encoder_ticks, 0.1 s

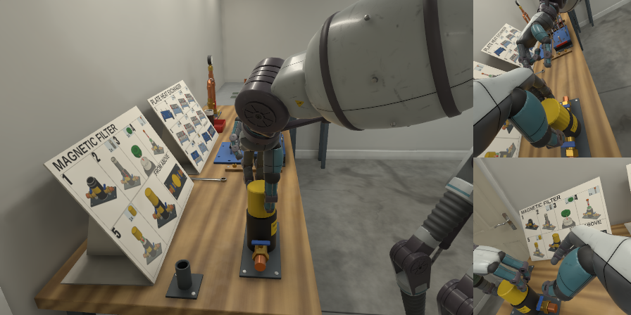R joints 47 51 -36 127 25 -50 103, 677 -108 175, 31 76 -57, 93 -37 0, 24, tips 21 27 153, 22 89 155, 9 54 92. L joints 122 37 -113 94 126 -47 -55, 703 38 146, -1 2 -100, 7 100 2, 69, tips 21 -13 153, 30 -102 155, 6 -102 154. Torso joints 466. Base. Camera 900 555 457, -25 -89 -39, -96 28 -3
2581,2629,1637,3499,2327,1483,3215,24,21,27,153,22,89,155,9,54,92,3436,2465,764,3117,3479,1517,1421,69,21,-13,153,30,-102,155,6,-102,154,466,0,0,2048

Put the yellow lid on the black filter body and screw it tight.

2580,2629,1637,3498,2326,1483,3215,24,22,26,153,22,89,155,8,54,93,3503,2474,671,3187,3400,1674,1659,69,21,-12,153,30,-103,155,6,-102,154,467,0,0,2048
